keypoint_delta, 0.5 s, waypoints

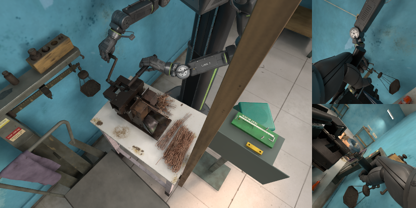R -254 707 667, -22 97 -12, -56 -23 -80, 0, tips 13 41 103, 18 45 106, 4 39 104, -10 36 101, -23 40 92. L -72 731 640, -79 61 10, 54 76 -36, 23, tips 13 -22 104, 17 -57 105, 3 -57 105, -11 -58 102, -23 -66 92. Base. Camera 925, -2 87 50, 100 2 0

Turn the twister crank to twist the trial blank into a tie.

R492619500545503531545511530t500503498i500492497m499500501r499505501l500503500 L502506501494495500500501497t500500500i501504500m500500500r500500500l500499500 B500500500
